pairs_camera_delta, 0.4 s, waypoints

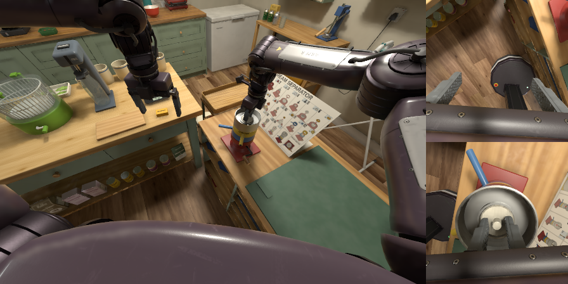R 160 -117 651, -5 55 83, 64 -62 45, 26. L -171 -102 465, 0 59 81, 99 10 -7, 110. Base. Camera 691, 0 -58 -81

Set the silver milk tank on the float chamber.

R: position x=+5 y=-11 z=-24 rotation rx=+0.0 ry=+0.0 rz=+0.0 | L: position x=+0 y=+0 z=+0 rotation rx=+0.1 ry=+0.0 rz=+0.0 | base forward=+0 left=+0 turn_left=+0.0
